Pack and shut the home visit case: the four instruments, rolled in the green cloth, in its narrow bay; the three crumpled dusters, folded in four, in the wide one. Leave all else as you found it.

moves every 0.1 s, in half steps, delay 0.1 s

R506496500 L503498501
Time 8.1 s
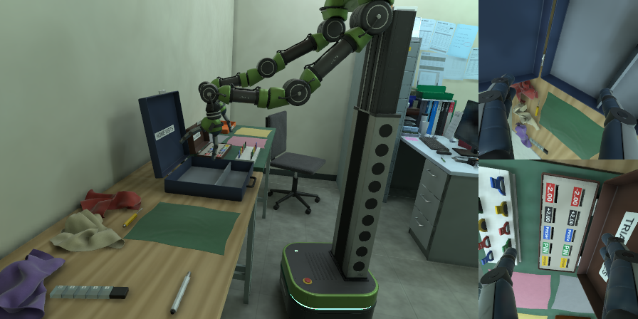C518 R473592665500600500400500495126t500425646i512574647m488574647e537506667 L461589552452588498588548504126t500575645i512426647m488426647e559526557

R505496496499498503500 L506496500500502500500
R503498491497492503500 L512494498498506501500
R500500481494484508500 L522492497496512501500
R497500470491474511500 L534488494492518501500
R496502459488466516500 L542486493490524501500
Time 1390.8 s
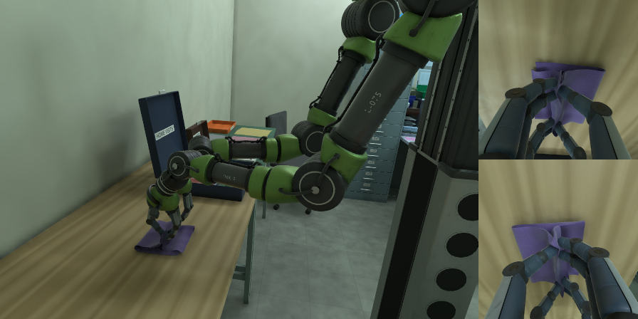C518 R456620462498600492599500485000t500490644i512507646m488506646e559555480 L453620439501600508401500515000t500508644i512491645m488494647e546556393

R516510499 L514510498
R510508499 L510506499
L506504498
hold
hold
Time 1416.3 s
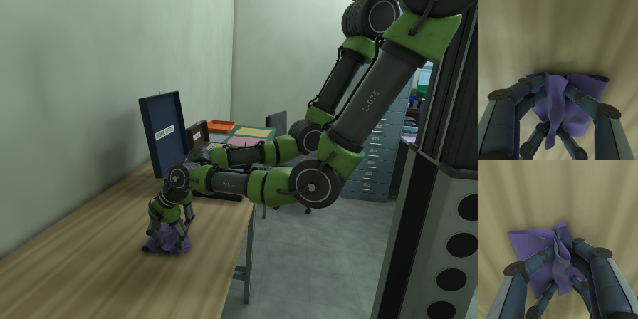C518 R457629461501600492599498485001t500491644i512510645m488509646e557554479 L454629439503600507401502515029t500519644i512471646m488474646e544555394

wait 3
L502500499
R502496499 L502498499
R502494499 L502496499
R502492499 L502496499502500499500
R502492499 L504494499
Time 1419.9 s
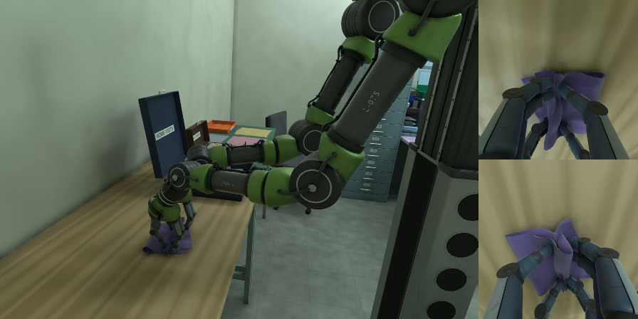C518 R457628462501600492599497484020t500481645i512518646m488518647e557554479 L454628439504600508401503515004t500509647i512486648m488488648e545555393

Lm500507499
Lm500508499
Lt500493497i500504499m500504498
Lt500482491i500513495m500513494
Lt500471482i500522490m500522488
Lt500466477i500527487m500527485
R502498499
R502496499 Li500526488
R504494499 Lt500467478m500526486
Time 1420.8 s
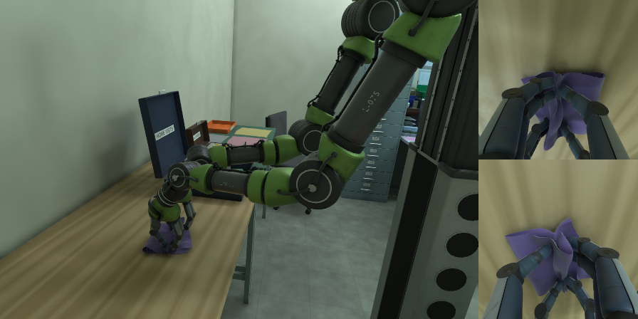C518 R457628462501600492599497484020t500481645i512518646m488518647e557554479 L454628439504600508401503515002t500507646i512486647m488490647e545555393

R504492499
R504488499
R504486499
R504486499
R504486499
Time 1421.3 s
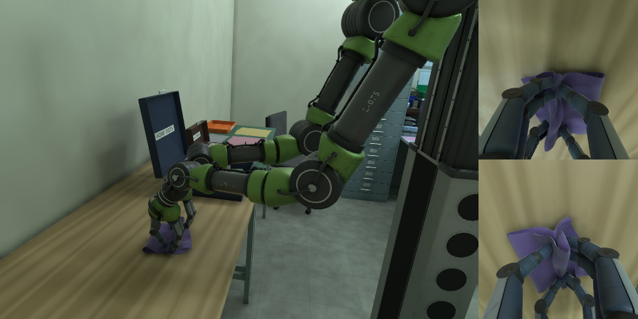C518 R457626461501600492599497484020t500481645i512518646m488518647e557554479 L454628439504600508401503515002t500507646i512486647m488490647e545555393

R504486501501500502500
R503486501
R503490501
R502494499
R502496499
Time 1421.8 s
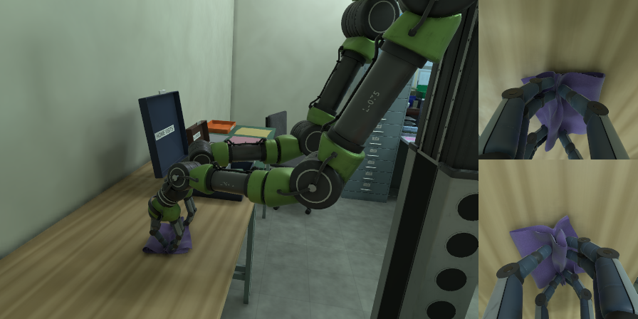C518 R457624462501600492599498484020t500481645i512518646m488518647e558555480 L454628439504600508401503515002t500507646i512486647m488490647e545555393

hold
hold
hold
hold
R502498499
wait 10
Rt500505500i500495500m500495500
hold
Ri500495500m500495500
Rt500505500i500495500m500495500
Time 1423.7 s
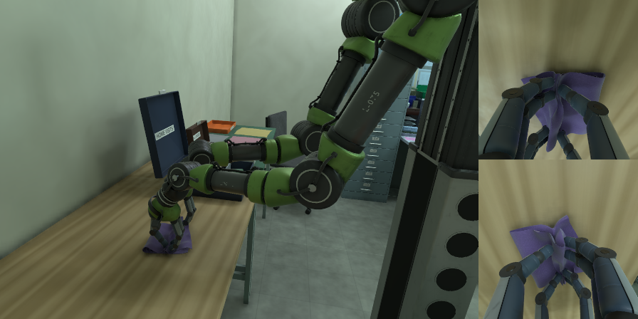C518 R457623461501600492599498484013t500485645i512515647m488514647e558555480 L454628439504600508401503515002t500507646i512486647m488490647e545555393

Rt500505500i500495500m500495500
Rt500505500i500495500m500495500
Rt500505500i500495500m500494500
Rt500505500i500495500m500494500
Rt500506499i500494499m500493499
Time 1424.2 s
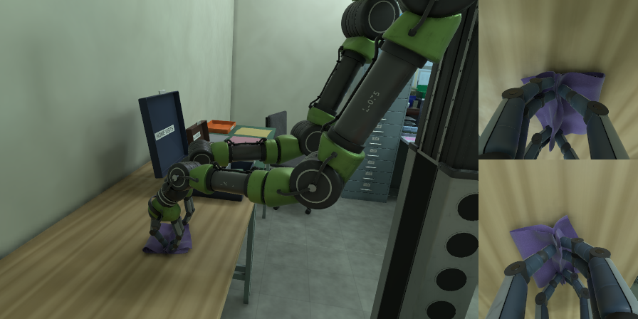C518 R457623461501600492599498484003t500489646i512510647m488509647e558555480 L454628439504600508401503515002t500507646i512486647m488490647e545555393

Rt500502499i500493499m500492499
Ri500492499m500492499
Rm500497498
Rt500509497i500494498m500493497
Rt500522490i500486493m500485492
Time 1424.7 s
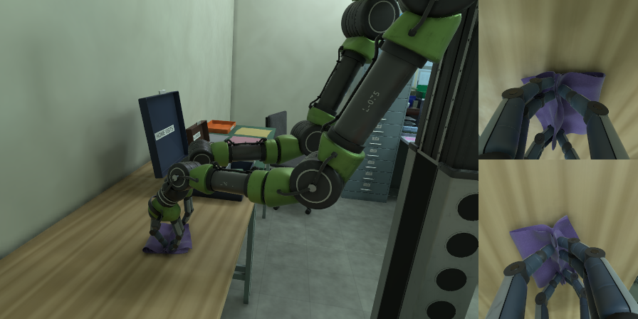C518 R457623461501600492599498484003t500486647i512506648m488506648e558555480 L454628439504600508401503515002t500507646i512486647m488490647e545555393

Rt500532482i500478487m500476487
Rt500535478i500474484m500473484
Ri500475485
hold
Ri500476486m500473485
hold
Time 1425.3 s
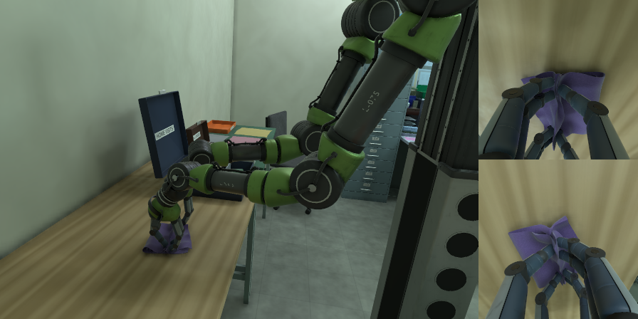C518 R457623462501600493599498484000t500489646i512504647m488506647e558555480 L454628439504600508401503515002t500507646i512486647m488490647e545555393

hold
hold
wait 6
R502496499 L502496499
L502494499
R500492500 L500488500
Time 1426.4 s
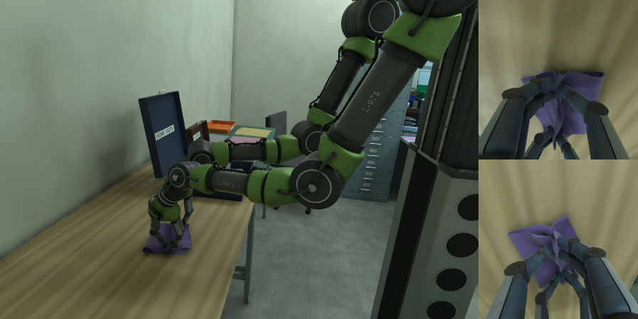C518 R457623461501600492599498484000t500488647i512505647m488506647e558555480 L454628439504600508401503515002t500507646i512486647m488490647e545555393

R500488500 L500484500
R498482501 L498478501
R498480501 L498474501
R498480501 L498470501
R498480501 L498470501
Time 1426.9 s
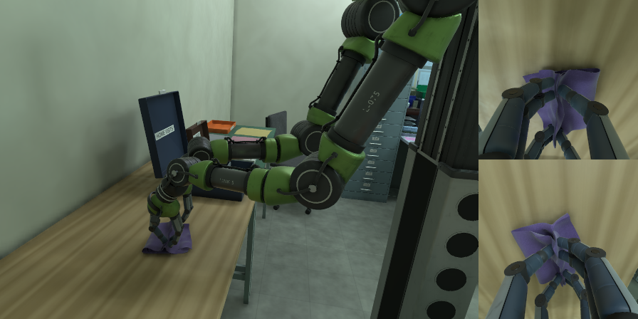C518 R457621461501600492599498484000t500488647i512505647m488506647e558555480 L453625439504600508401502515002t500507646i512486647m488490647e545555393

R498478501 L496470501501500502500
R496478501 L494470502
R494478502 L492470502
R492476501 L492470502
R490476501 L490470503
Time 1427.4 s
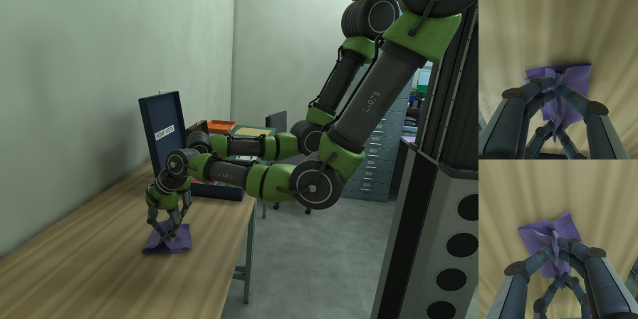C518 R456617462501600492599498484000t500488647i512505647m488506647e558555480 L452619440503600508401502515002t500507646i512486647m488490647e545555393

R488474502499498503500 L489468504499500503500
R488474502 L489468504
R488474502 L488468502
R488474502501500502500 L488468502
R488474502 L488468502
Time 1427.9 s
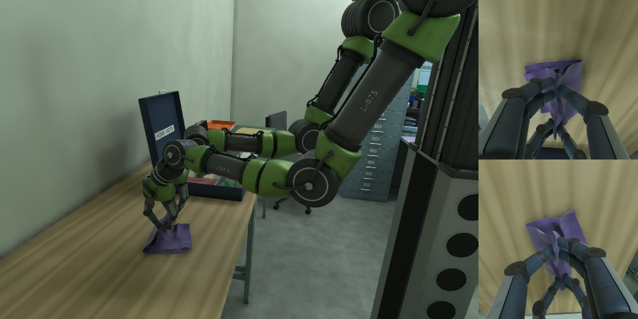C518 R453612462500600492599499485000t500488647i512505647m488506647e556554480 L449613440502600507401501515002t500507646i512486647m488490647e543554394

R488476502 L489470504501500502500
R490480501 L490474503
R494484500 L492480502
R496488499 L496486501
hold
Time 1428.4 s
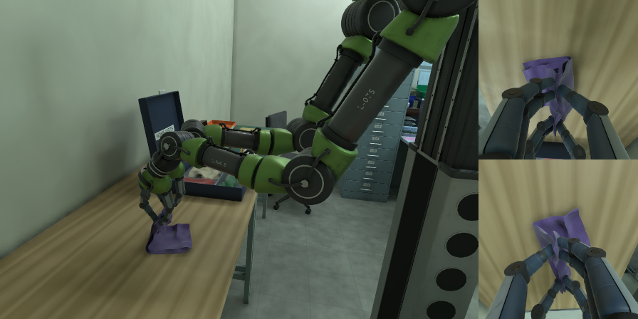C518 R450608462499600492599500485000t500488647i512505647m488506647e554553479 L447608441501600508401500515002t500507646i512486647m488490647e541553395

hold
hold
L502498499
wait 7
R503492501 L502492499
R503486501501500502500 L502486499
R503474501 L502472499501500502500
R502462499 L502462499
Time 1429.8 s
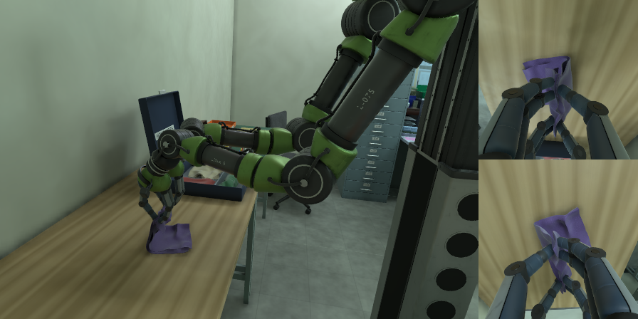C518 R450607462499600492599500485000t500488647i512505647m488506647e554553479 L447607441501600507401500515002t500507646i512486647m488490647e541553395

R500448500501500502500 L502448499501500504500
R500440500 L500440500
R500436500501500504500 L499436498
R501434502 L499434498501500502500
R503434501501500504500 L502434499
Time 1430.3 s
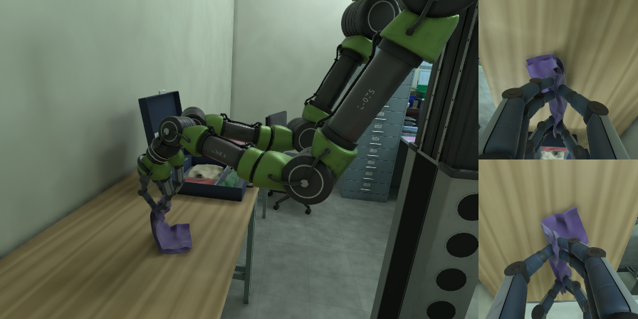C518 R450597462497600493599501485000t500488647i512505647m488506647e553553479 L446597441500600508401498515002t500507646i512486647m488490647e541553395

R504434501 L506434498501500504500
R512436498499500503500 L510434499
R518436496499500503500 L518436496499500504500
R524438497 L522438495
R526438496501500502500 L528440495
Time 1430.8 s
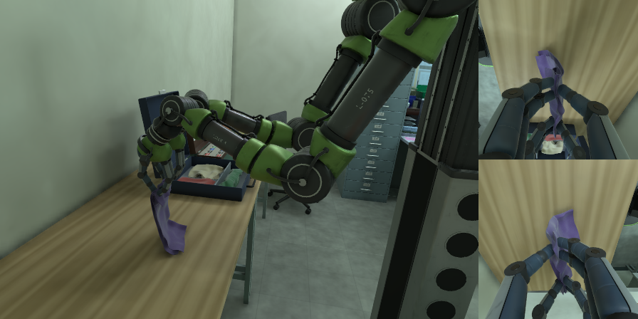C518 R451584462495600492599504485000t500488647i512505647m488506647e553552479 L447584440498600509401496515002t500507646i512486647m488490647e540553395

R529440497501500502500 L528440495501500502500
R529440497 L530440495
R530440497501500502500 L530440495501500502500
R530440495501500502500 L530440495501500502500
R528446495 L528444495
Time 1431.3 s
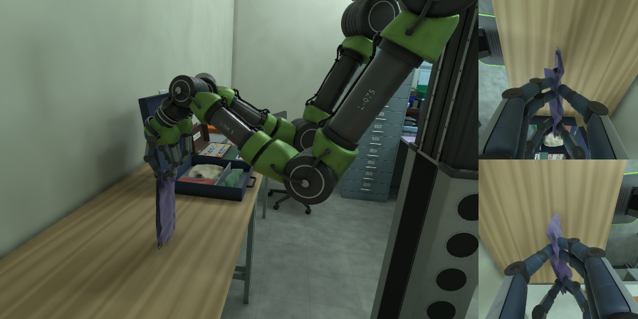C518 R456572462493600493599505485000t500488647i512505647m488506647e554553479 L452572439496600509401495515002t500507646i512486647m488490647e542554395

R526452496501500502500 L526450496501500502500
R520462496 L520462496
R514472498 L514472498
hold
hold
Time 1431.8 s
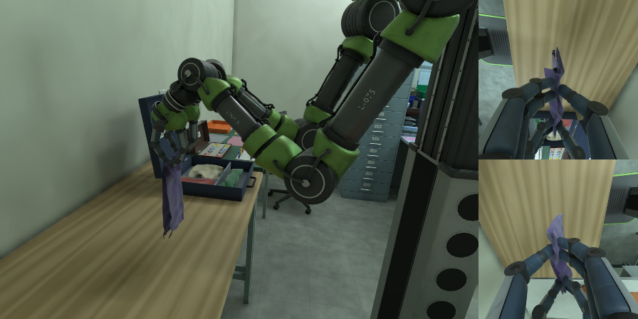C518 R460563461492599493599507485000t500488647i512505647m488506647e555553478 L457563439495599509401493515002t500507646i512486647m488490647e542554396

hold
hold
hold
hold
hold
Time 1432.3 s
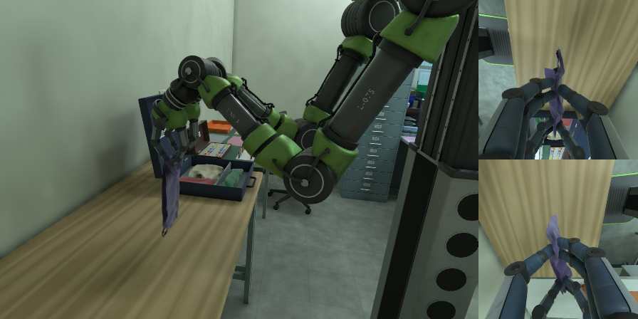C518 R460562461492599493599507485000t500488647i512505647m488506647e554553478 L457562439495599509401494515002t500507646i512486647m488490647e542553396

hold
hold
hold
hold
hold
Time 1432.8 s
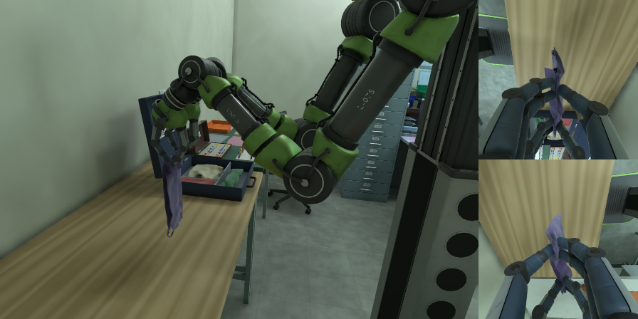C518 R460562461492599493599507485000t500488647i512505647m488506647e554553478 L457562439495599509401494515002t500507646i512486647m488490647e542553396

hold
hold
hold
hold
hold
